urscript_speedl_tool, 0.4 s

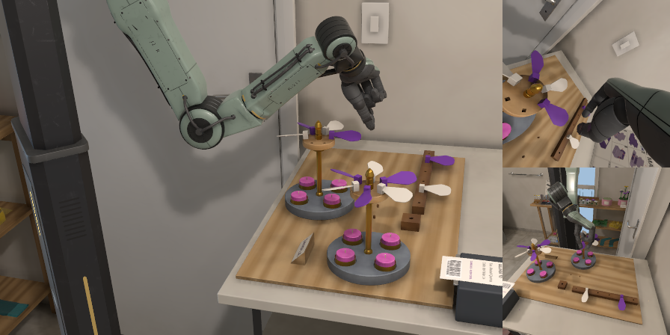R 241 548 1406, 35 94 -7, 23 -1 97, 5, tips 19 39 149, 21 74 151, 8 52 89, -13 48 80. Base. Camera 1622, -3 42 91, 100 6 0

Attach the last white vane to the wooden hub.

speedl(in_tool([-0.101, 0.037, 0.183, 0.06, 0.08, 0.10]), a=5)
rq_move(244)
set_thumb([0.000, 0.000, 0.000])
set_index([0.000, 0.000, 0.000])
set_middle([0.000, 0.000, 0.000])
set_ring([0.000, 0.000, 0.000])
set_base([0.000, 0.000, 0.000])
